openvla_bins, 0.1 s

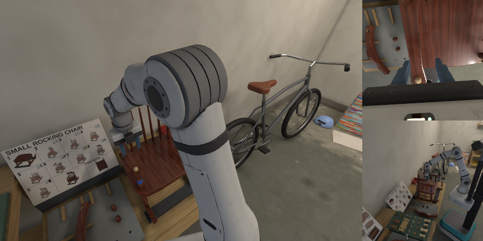R -209 119 677, 1 77 64, 82 -37 44, 52. Base. Camera 907, 0 -77 -64

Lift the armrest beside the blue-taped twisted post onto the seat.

126 135 133 128 128 128 121 128 128 128
